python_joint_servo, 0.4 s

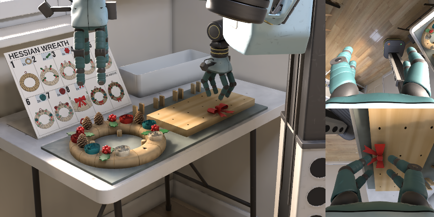R joints -51 -9 51 127 34 -85 2, 70 -438 103, 1 0 -100, 68 -73 0, 34, tips 18 -25 131, 19 25 131, -19 24 131, -19 -25 131. L joints 120 69 -106 110 104 -98 131, 427 306 443, 0 0 -100, 0 -100 0, 112, tips 19 66 131, 19 -66 131, -19 -66 131, -19 66 131. Torso joints 810. Base. Camera 342 1297 754, -4 -93 -37, -100 5 -1
right.servo_j([-0.897, -0.153, 0.887, 2.213, 0.586, -1.485, 0.036])
right.gripper.move(0.034)
right.move_thumb(0.018, -0.025, 0.131)
right.move_index(0.019, 0.025, 0.131)
right.move_middle(-0.019, 0.024, 0.131)
right.move_ring(-0.019, -0.025, 0.131)
left.servo_j([2.094, 1.200, -1.843, 1.921, 1.821, -1.712, 2.284])
left.gripper.move(0.112)
left.move_thumb(0.019, 0.066, 0.131)
left.move_index(0.019, -0.066, 0.131)
left.move_middle(-0.019, -0.066, 0.131)
left.move_ring(-0.019, 0.066, 0.131)
torso.move(0.810)
base.move(0.000, 0.000, 0.000)

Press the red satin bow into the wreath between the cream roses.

right.servo_j([-0.888, -0.151, 0.871, 2.177, 0.571, -1.456, 0.024])
right.move_middle(-0.019, 0.025, 0.132)
